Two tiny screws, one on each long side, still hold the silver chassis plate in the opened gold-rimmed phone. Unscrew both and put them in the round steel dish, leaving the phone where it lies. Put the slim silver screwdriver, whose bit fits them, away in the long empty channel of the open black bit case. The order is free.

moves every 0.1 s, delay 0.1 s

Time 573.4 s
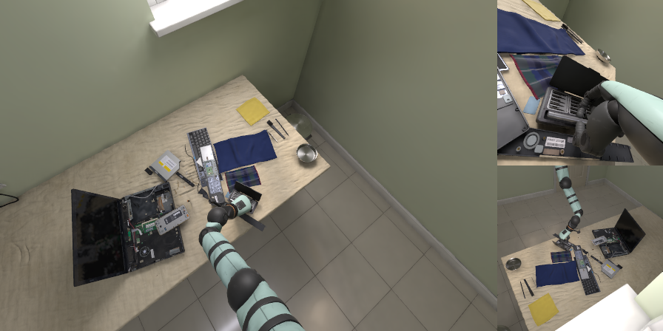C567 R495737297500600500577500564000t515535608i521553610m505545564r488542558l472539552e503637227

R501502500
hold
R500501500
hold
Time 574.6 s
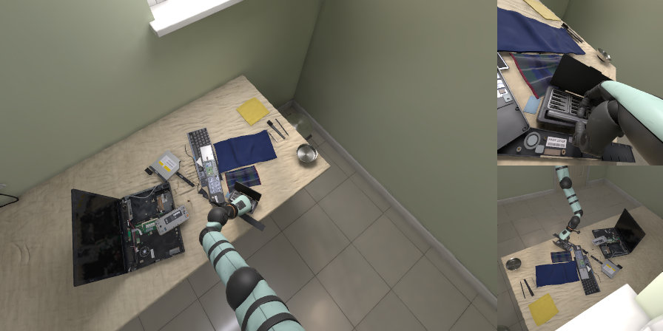C567 R495738298500600500577500564000t515535608i521553609m505545564r488542558l472539552e502637227

Rt501501500i500499500
Rt500499500i500501500
hold
Rt500499500i500501500
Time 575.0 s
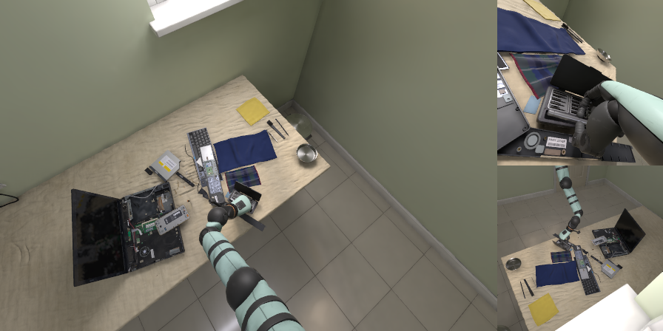C567 R495738298500600500577500564000t516534608i521553609m505545564r488542558l472539552e502637227

Rt500499500i500501500
Rt500496500i500504500
Rt500493501i501510501m500499503r500499502l500499502
Rt500492501i501511501m500499505r500499505l500499504
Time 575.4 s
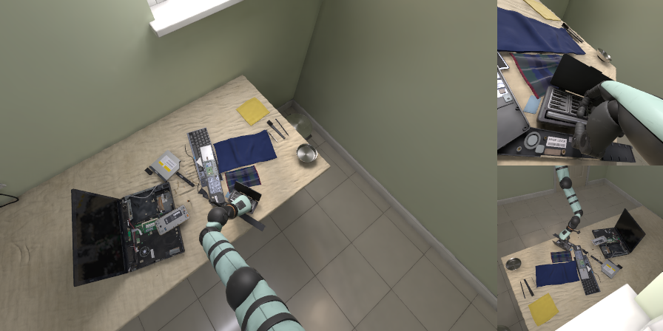C567 R495738297500600500577500564003t516532607i522555608m505545564r488542558l472539553e502637227

Ri501510501m500500506r500498506l500499505
Rt500499500i501507501m500500506r500499505l500499504
Rt500503500i500505502m500500505r500499504l500499503
Rt500504500i500503502
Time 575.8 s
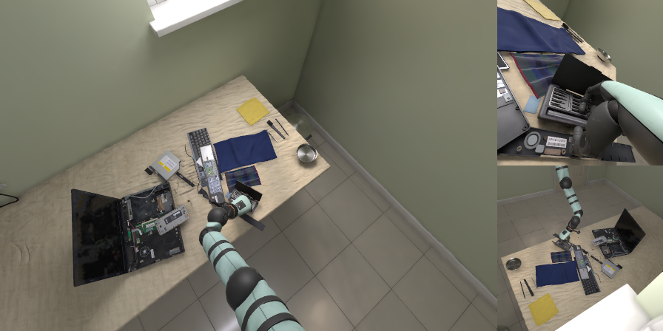C567 R495738297500600500577500564014t515526608i523566608m505544572r489540564l473538558e502637227

Ri500501502
Rt500502500
Ri500500502
Ri500500502
